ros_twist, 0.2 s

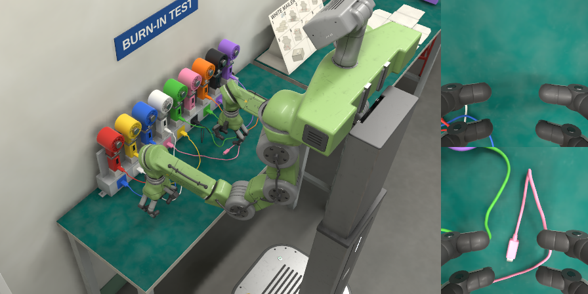R 458 -115 57, 0 -4 -100, -98 -18 1, 39, tips 19 -28 131, 18 27 130, -18 27 131, -18 -26 131. L 429 338 110, 0 0 -100, 0 100 0, 39, tips 19 27 130, 18 -27 131, -18 -27 131, -18 27 131. Base. Camera -345 1065 1531, 40 -55 -73, -79 -61 3

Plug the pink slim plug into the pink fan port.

right_twist: {linear: {x: -0.001, y: 0.000, z: -0.002}, angular: {x: 0.01, y: -0.02, z: -0.02}}
right_gripper: {position: 0.037}
right_thumb: {thumb_x: 0.000, thumb_y: 0.012, thumb_z: 0.000}
right_index: {index_x: 0.000, index_y: 0.000, index_z: 0.000}
right_middle: {middle_x: 0.000, middle_y: -0.008, middle_z: 0.000}
right_ring: {ring_x: 0.000, ring_y: 0.007, ring_z: -0.001}
left_twist: {linear: {x: 0.000, y: 0.000, z: 0.000}, angular: {x: 0.00, y: 0.00, z: 0.00}}
left_gripper: {position: 0.039}
left_thumb: {thumb_x: 0.000, thumb_y: 0.000, thumb_z: 0.000}
left_index: {index_x: 0.000, index_y: 0.000, index_z: 0.000}
left_middle: {middle_x: 0.000, middle_y: 0.000, middle_z: 0.000}
left_ring: {ring_x: 0.000, ring_y: 0.000, ring_z: 0.000}
cmd_vel: {linear: {x: 0.000, y: 0.000}, angular: {z: 0.00}}
